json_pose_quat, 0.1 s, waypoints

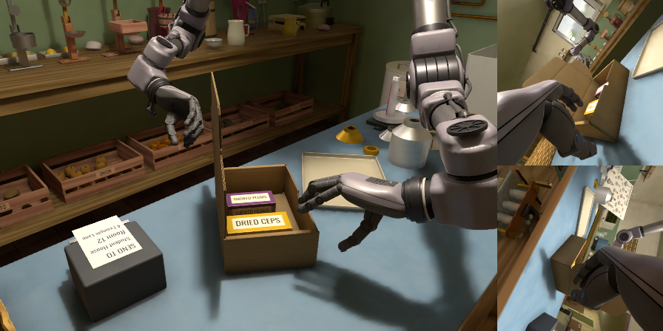R 359 -194 123, 83 34 -43, -40 91 -6, 10, tips 15 35 124, 21 59 126, 5 60 125, -12 60 122, -31 61 110. L 509 166 96, 12 -55 -83, 34 80 -49, 68, tips 15 -5 125, 24 -88 125, 5 -88 126, -15 -89 122, -36 -87 110. Base. Camera 1033 233 471, -82 -32 -46, -37 93 0
{"right": {"position": [0.359, -0.194, 0.123], "rotation": [0.525, -0.191, 0.825, 0.084], "gripper": 0.010, "thumb": [0.015, 0.035, 0.124], "index": [0.021, 0.059, 0.126], "middle": [0.005, 0.060, 0.125], "ring": [-0.012, 0.060, 0.122], "little": [-0.031, 0.061, 0.110]}, "left": {"position": [0.509, 0.166, 0.096], "rotation": [0.107, 0.151, 0.943, -0.275], "gripper": 0.068, "thumb": [0.015, -0.005, 0.125], "index": [0.024, -0.088, 0.125], "middle": [0.005, -0.088, 0.126], "ring": [-0.015, -0.089, 0.122], "little": [-0.036, -0.087, 0.110]}, "base": [0.000, 0.000, 0.000]}

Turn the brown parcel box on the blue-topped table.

{"right": {"position": [0.310, -0.142, 0.056], "rotation": [0.438, -0.060, 0.877, 0.185], "index": [0.022, 0.059, 0.126], "middle": [0.005, 0.059, 0.126]}, "left": {"position": [0.527, 0.131, 0.085], "rotation": [0.089, 0.150, 0.944, -0.281], "middle": [0.005, -0.089, 0.126], "ring": [-0.015, -0.090, 0.122], "little": [-0.036, -0.089, 0.110]}}
